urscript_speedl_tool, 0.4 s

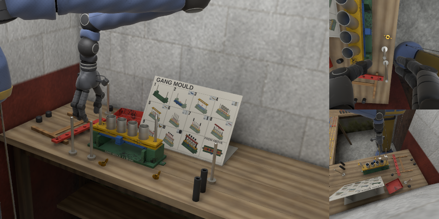R -255 656 1488, 0 100 1, -49 1 -87, 63, tips 0 -43 176, 15 42 178, -15 42 178. Base. Camera 860, 2 39 92, 100 -6 0

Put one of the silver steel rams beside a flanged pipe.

speedl(in_tool([0.004, -0.001, 0.124, -0.02, -0.01, -0.02]), a=5)
rq_move(197)
set_thumb([0.000, 0.014, -0.002])
set_index([0.000, -0.011, -0.002])
set_middle([0.000, -0.011, -0.002])
set_base([0.000, 0.000, 0.000])
